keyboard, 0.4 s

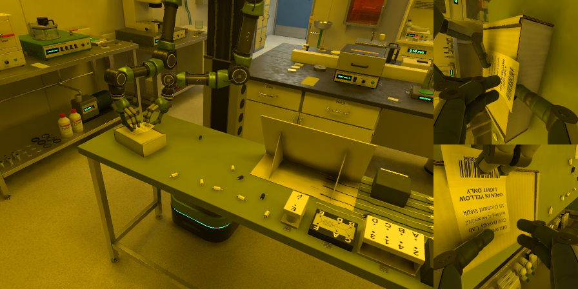R -366 661 1216, 51 77 -39, 62 -64 -46, 31, tips 0 -25 146, 12 23 147, -12 23 146. L -309 673 1294, -53 53 -66, 33 85 42, 19, tips 0 20 145, 12 -16 146, -12 -16 147. Base. Camera 1608, 2 52 85, 100 -4 0

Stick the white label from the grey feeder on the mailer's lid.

R> z13 thumb 0 1 -1 L> a1 f16 w1 i3 l2 z14 thumb 0 6 0 index 0 -5 0 middle 0 -5 0
